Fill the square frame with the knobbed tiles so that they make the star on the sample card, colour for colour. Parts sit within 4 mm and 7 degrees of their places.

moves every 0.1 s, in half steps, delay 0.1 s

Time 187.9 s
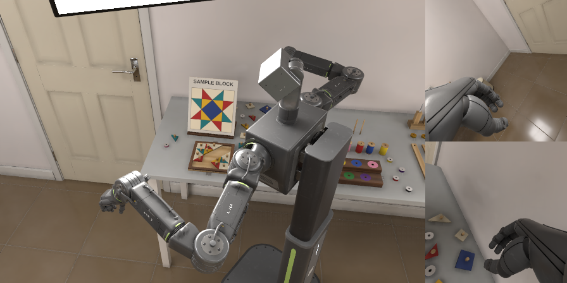C540 R573743652500600500469500595017t513525605i520554605m505554605r492534555l482533550e645708591 L417739443500600500589501454017t513475604i520446605m505446605r492467556l482467550e494713386

E381500
E361500
E354500
E360500
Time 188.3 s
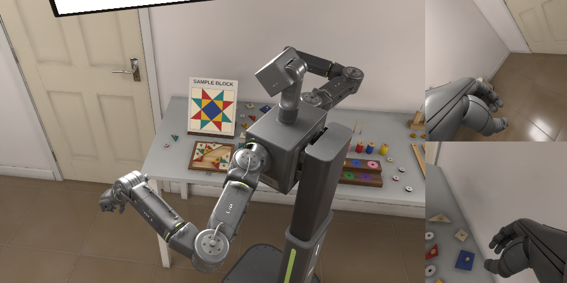C540 R573743652500600500469500595017t513525605i520554605m505554605r492534555l482533550e645708591 L417739443500600500589501454017t513475604i520446605m505446605r492467556l482467550e494713386

E379500
E408500
E444500
hold
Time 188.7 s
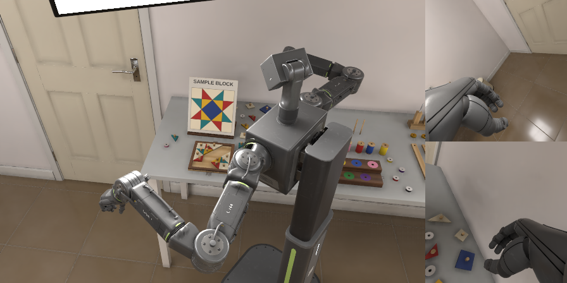C540 R573743652500600500469500595017t513525605i520554605m505554605r492534555l482533550e645708591 L417739443500600500589501454017t513475604i520446605m505446605r492467556l482467550e494713386

hold
hold
hold
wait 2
R497508503500504500500
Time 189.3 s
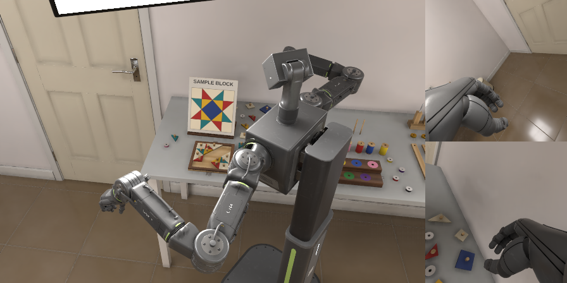C540 R573743652500600500469500595017t513525605i520554605m505554605r492534555l482533550e645708591 L417739443500600500589501454017t513475604i520446605m505446605r492467556l482467550e494713386

R492516510500510500500
R483530520500518500500
R475542530502524501500
R466558539502534501500
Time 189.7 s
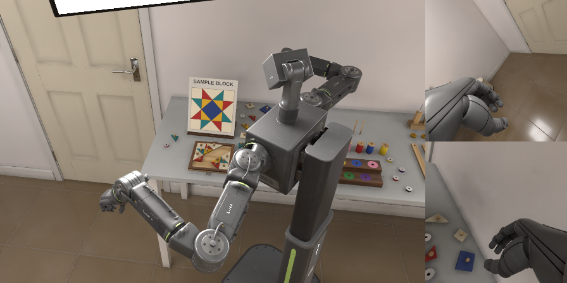C540 R571747655500600499477501597017t513525605i520554605m505554605r492534555l482533550e642708594 L417739443500600500589501454017t513475604i520446605m505446605r492467556l482467550e494713386

R460568544502542501500
R458570545502548501500
R458570543502550501500
R458568539502552501500
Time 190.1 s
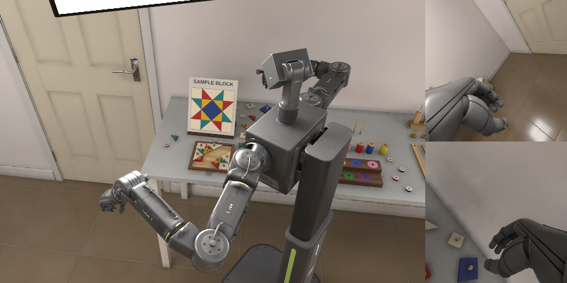C540 R565759662500600499501501600017t513525605i520554605m505554605r492534555l482533550e631707603 L417739443500600500589501454017t513475604i520446605m505446605r492467556l482467550e494713386

R460564537502552501500
R462560534502552501500
R465556530503552499500
R466554527503552499500
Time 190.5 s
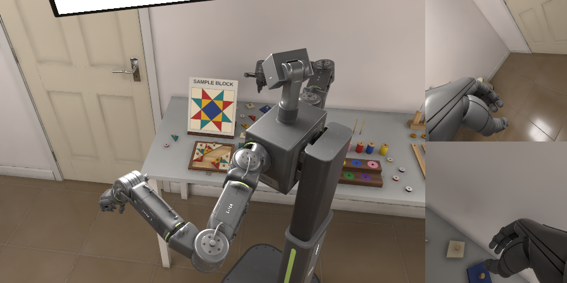C540 R558769668500600499529501596017t513525605i520554605m505554605r492534555l482533550e617708610 L417739443500600500589501454017t513475604i520446605m505446605r492467556l482467550e494713386

R467554525500552500500e401508531
R467554525500552500500e397506525
R471552524502552501500e394498520
R474548521503544499500e401504514
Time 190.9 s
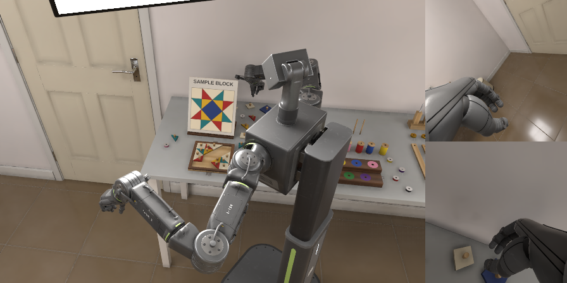C540 R553778673500600499556501583017t513525605i520554605m505554605r492534555l482533550e601710615 L417739443500600500589501454017t513475604i520446605m505446605r492467556l482467550e494714386

R482546517503536499500e416502506
R488538511503524499500
R494528506
R499518502
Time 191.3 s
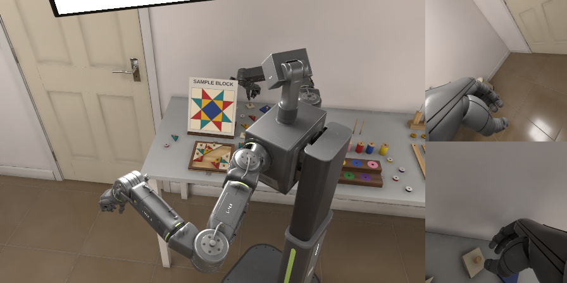C540 R550785675500600500569500573017t513525605i520554605m505554605r492534555l482533550e590711616 L417739443500600500589500454017t513475604i520446605m505446605r492467556l482467550e494713386

hold
hold
hold
hold
R498510499
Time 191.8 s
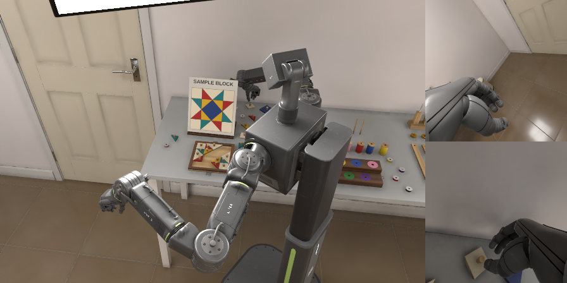C540 R550786675500600500569499572017t513525605i520554605m505554605r492534555l482533550e589711616 L417739443500600500589501454017t513475604i520446605m505446605r492467556l482467550e494713386

R498522499499500502500
R498536499
R500544500
R501540498
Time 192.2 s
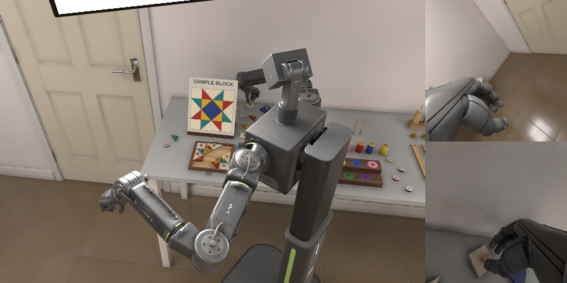C540 R549791675500600500569500572017t513525605i520554605m505554605r492534555l482533550e587714616 L417739443500600500589501454017t513475604i520446605m505446605r492467556l482467550e494713386

R501530498
R501518498500500500500
R503508499
hold
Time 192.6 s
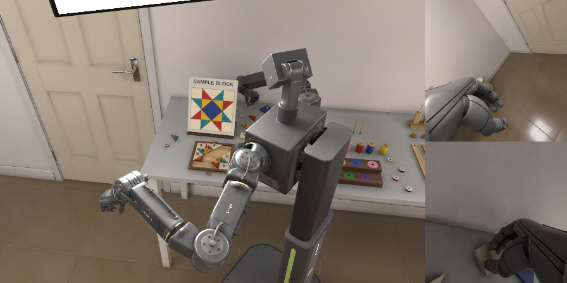C540 R549795675500600500569500572017t513525605i520554605m505554605r492534555l482533550e586716615 L417739443500600500589501454017t513475604i520446605m505446605r492467556l482467550e494713386

hold
Rt500504499i500499500m500498500
Rt500506499i500496500m500495500
Rt500506500
Ri500496500m500495500
Rt500503500i500496500m500495500
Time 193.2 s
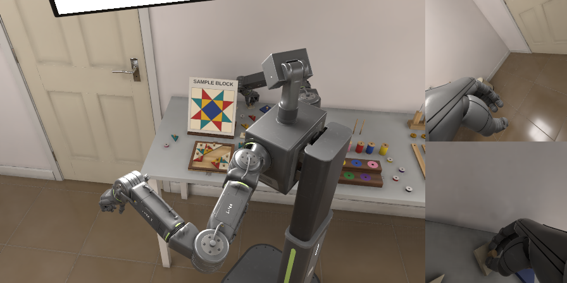C540 R549795675500600500569500572008t513530605i520550605m505549605r492534555l482533550e586716615 L417739443500600500589501454017t513475604i520446605m505446605r492467556l482467550e494713386

Rt500499500i500496500m501500500
Rt500501499i500499500m500499499
Rt500507498m500498498
Rt500509498m499496499r500500498l501500498
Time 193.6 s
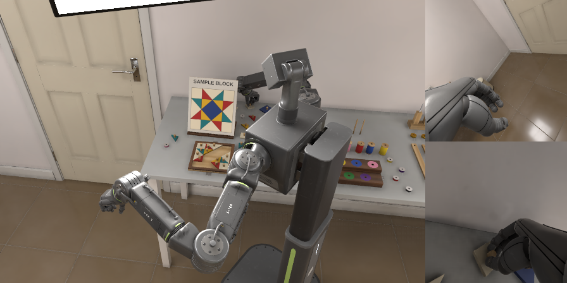C540 R549795675500600500569500572007t513529605i520549605m506548605r492534555l482533550e586716615 L417739443500600500589501454017t513475604i520446605m505446605r492467556l482467550e494713386

R503496499t500506498m500497499
R503494499t500504499i499498499r500500497
R503490499i499497499l500501498
R503484499
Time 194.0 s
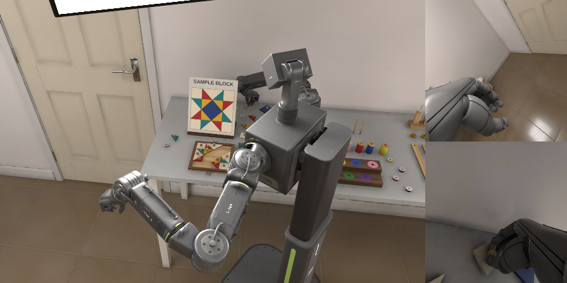C540 R549795675500600500569500572005t513531604i520550605m506548605r492534553l482533548e586716615 L417739443500600500589501454017t513475604i520446605m505446605r492467556l482467550e494713386

R503474499
R503464497500498500500t500505498r500501499l500500499
R506450489500490500500
R509440478500482500500r500501499
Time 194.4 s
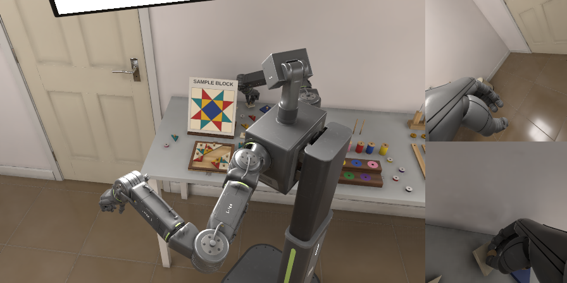C540 R550791675500600500569500573005t513531604i520549605m506548605r492534551l482534546e589713616 L417739443500600500589500454017t513475604i520446605m505446605r492467556l482467550e494713386

R516442465500470500500r500501499
R520452452500460500500t500506499
R523466444500454500500i499497499r500500499l500501499
R522476440500452500500
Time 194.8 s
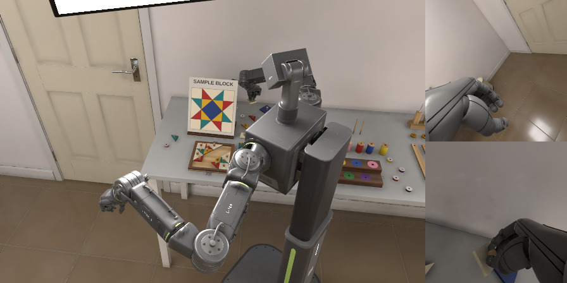C540 R552782670500600500555500583005t513531604i520549605m506548605r492535550l482534546e602708615 L417739443500600500589500454017t513475604i520446605m505446605r492467556l482467550e494713386

R519484435498452499500r500500499
R516488432498450499500
R514490427498450499500
R511492422500450500500
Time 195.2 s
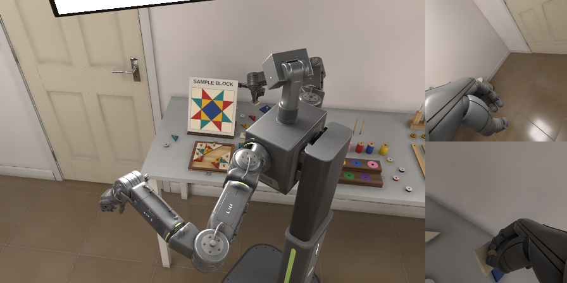C540 R555779659500600500531499595005t513531605i519549605m506548605r492535550l482535545e615707611 L417739443500600500589500454017t513475604i520446605m505446605r492467556l482467550e494713386

R507494416499450502500
R502496412499450502500
R495496406497450501500
R487498399498450499500
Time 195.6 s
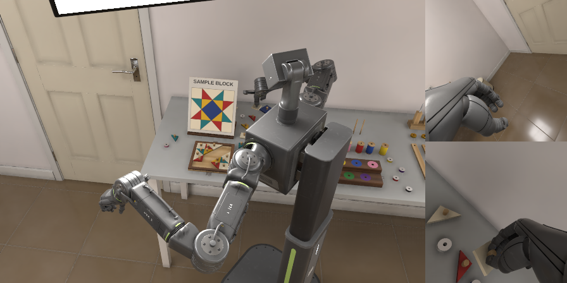C540 R555778644500600501500499600005t513531605i519549605m506548605r492535549l482535545e625708607 L417739443500600500589501454017t513475604i520446605m505446605r492467556l482467550e494713386

R479500392498450499500
R469502384498450499500
R458502377498450499500
R449502374498452499500
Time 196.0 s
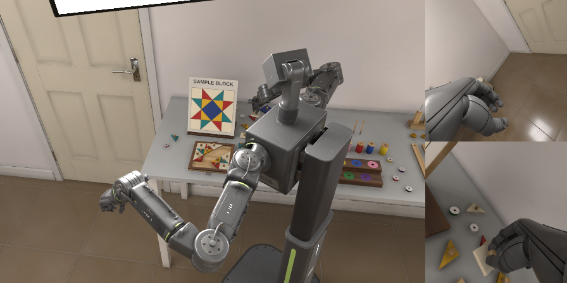C540 R551778629500600501476499597005t513531605i519549605m506548605r492535549l482535545e629709605 L417739443500600500589500454017t513475604i520446605m505446605r492467556l482467550e494713386

R438502374497456501500e448496529
R427504377497462501500
R415502386499470502500
R407504393500480500500
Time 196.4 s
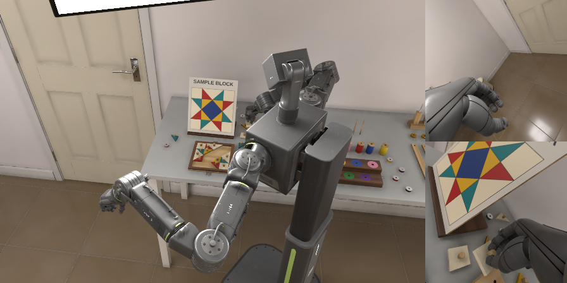C540 R541779609500600501454499589005t513531605i519549605m506548605r492535549l482535545e618709610 L417739443499600500589501454017t513475604i520446605m505446605r492467556l482467550e494713386

R397508397498494499500e309476542 Le500502500
R395510402497508501500e263438523
R406512414498522499500e244406491
R424514431502532501500e264406462
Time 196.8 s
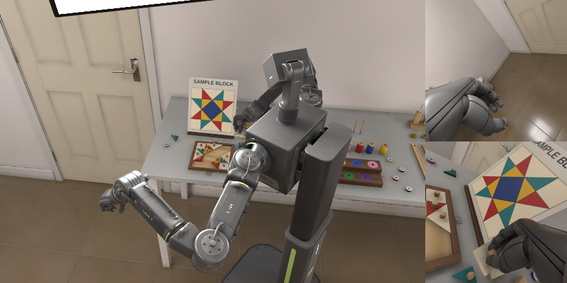C540 R524780592500600499451500587005t513531605i519549605m506548605r492535549l482535545e583702616 L417739443499600500589501454017t513475604i520446605m505446605r492467556l482467550e494713386

R444518448503534499500e311434448
R463522460502528501500e363466449
R478522476500520500500e412488460
R490522486e446494474
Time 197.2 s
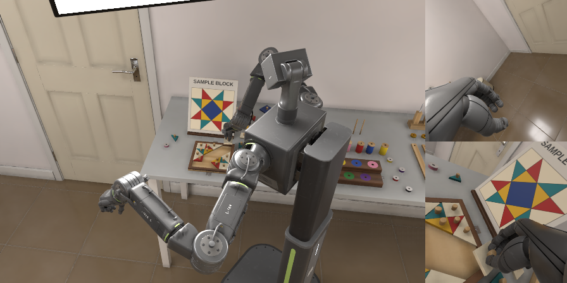C540 R514784584500600500467500594005t513531605i519549605m506548605r492535549l482535545e557694608 L417739443500600500589500454017t513475604i520446605m505446605r492467556l482467550e494713386

hold
hold
R501502498
hold
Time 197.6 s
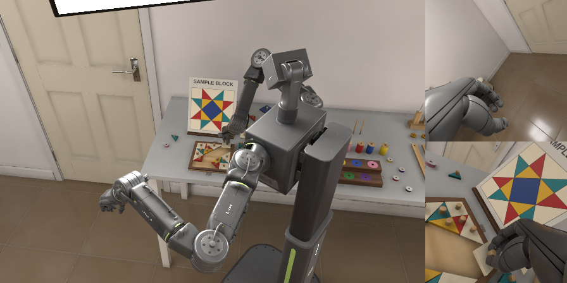C540 R513786583500600500470500595005t513531605i519549605m506548605r492535549l482535545e554693606 L417739443500600500589501454017t513475604i520446605m505446605r492467556l482467550e494713386

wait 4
R504498501
hold
R503500503
hold
hold
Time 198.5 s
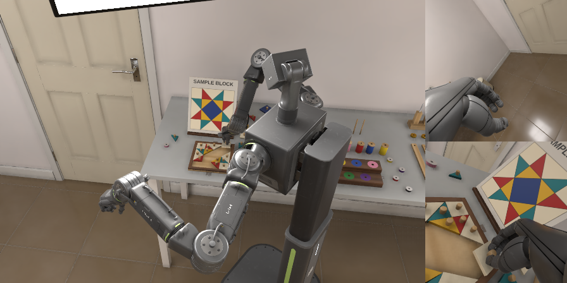C540 R513786583500600500470500595005t513531605i519549605m506548605r492535549l482535545e554693606 L417739443500600500589500454017t513475604i520446605m505446605r492467556l482467550e494713386

hold
R504504499500504500500e491500495
R506512500500506500500e482498490
R504520499e478502489
R504526501e475508486
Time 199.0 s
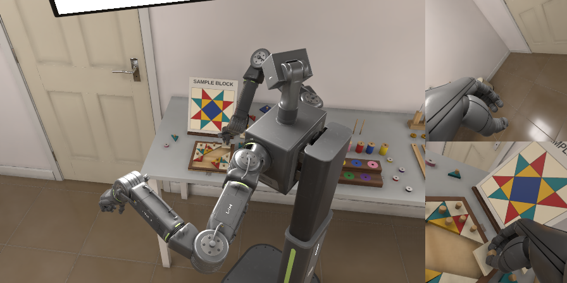C540 R514788583500600500472500596005t513531605i519549605m506548605r492535549l482535545e552693605 L417739443500600500589501454017t513475604i520446605m505446605r492467556l482467550e494713386

R502526501e478508489
R504524501e485512493
R504518501
R504512501
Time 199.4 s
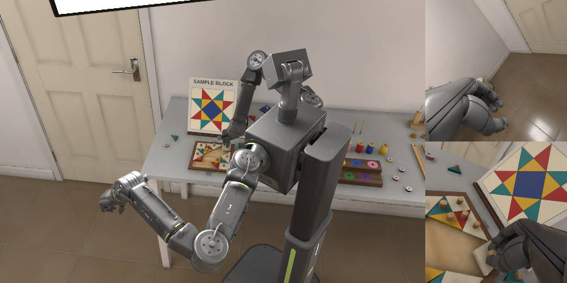C540 R514792583500600500472500596005t513531605i519549605m506548605r492535549l482535545e549695604 L417739443500600500589500454017t513475604i520446605m505446605r492467556l482467550e494713386

R504506501
R506504502
hold
R506502502
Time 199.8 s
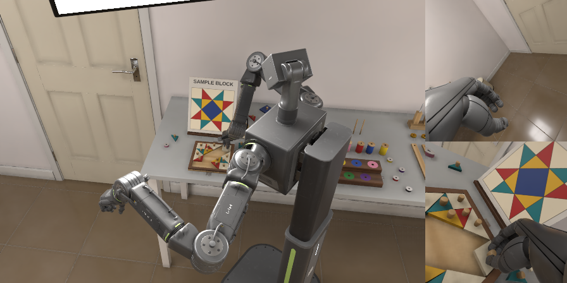C540 R514793583500600500472500596005t513531605i519549605m506548605r492535549l482535545e549696604 L417739443500600500589501454017t513475604i520446605m505446605r492467556l482467550e494713386

R504502501
hold
hold
hold
